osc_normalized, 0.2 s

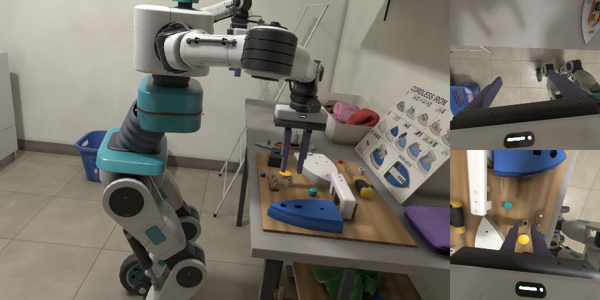R 370 -270 62, 1 0 -100, -98 18 0, 32. L 300 356 211, 0 0 -100, 0 -100 0, 128. Base. Camera 24 -1151 451, 17 92 -36, 99 -14 10

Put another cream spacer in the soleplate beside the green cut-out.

[0.004, 0.000, 0.000, 0.000, 0.000, 0.000, 0.49, 0.000, 0.000, 0.000, 0.000, 0.000, 0.000, -1.00, 0.000, 0.000, 0.000]
